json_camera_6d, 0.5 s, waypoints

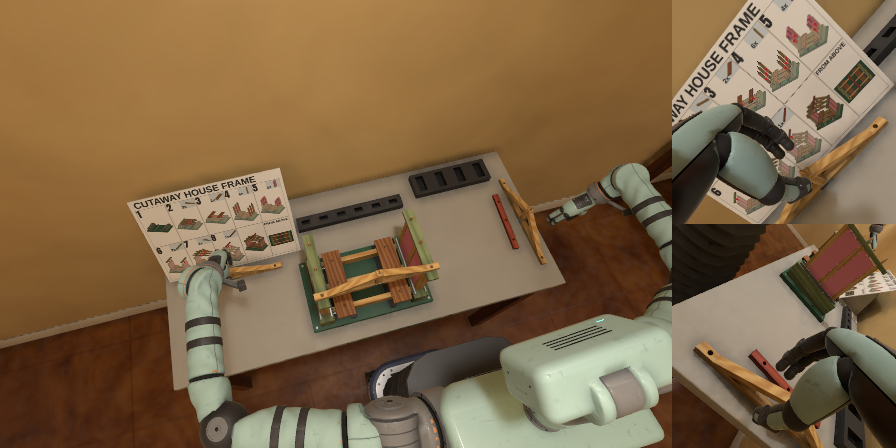R 670 -11 1153, 2 42 91, -97 23 -9, 41, tips 13 12 105, 17 66 105, 4 66 105. L -287 123 1033, 5 45 89, 17 88 -45, 31, tips 13 -17 104, 18 -61 106, 3 -62 105. Base. Camera 1175, -2 -42 -91
{"right": {"position": [0.670, -0.011, 1.153], "rotation": [0.241, 0.877, -0.416, -0.970, 0.226, -0.086], "gripper": 0.041, "thumb": [0.013, 0.012, 0.105], "index": [0.017, 0.066, 0.105], "middle": [0.004, 0.066, 0.105]}, "left": {"position": [-0.287, 0.123, 1.033], "rotation": [0.983, -0.178, 0.033, 0.174, 0.876, -0.450], "gripper": 0.031, "thumb": [0.013, -0.017, 0.104], "index": [0.018, -0.061, 0.106], "middle": [0.003, -0.062, 0.105]}, "base": [0.000, 0.000, 0.000]}

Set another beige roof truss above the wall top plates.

{"right": {"position": [0.671, -0.011, 1.153], "rotation": [0.236, 0.880, -0.412, -0.971, 0.222, -0.084], "gripper": 0.042, "thumb": [0.013, 0.012, 0.105], "index": [0.017, 0.066, 0.105], "middle": [0.004, 0.065, 0.105]}, "left": {"position": [-0.286, 0.123, 1.032], "rotation": [0.984, -0.177, 0.034, 0.173, 0.876, -0.451], "gripper": 0.032, "thumb": [0.012, -0.017, 0.105], "index": [0.018, -0.061, 0.106], "middle": [0.003, -0.062, 0.105]}, "base": [0.036, 0.067, 0.000]}
